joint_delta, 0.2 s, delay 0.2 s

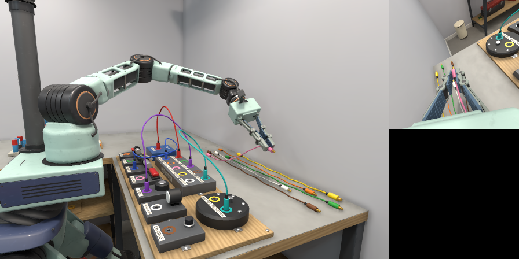R joints -51 69 -74 88 14 54 -83, 587 -128 140, 4 -79 -61, -97 12 -22, 11. Torso joints 302. Base. Camera 86 -690 309, 40 90 -17, 92 -40 1

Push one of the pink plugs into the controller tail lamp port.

R399454364533575574734490
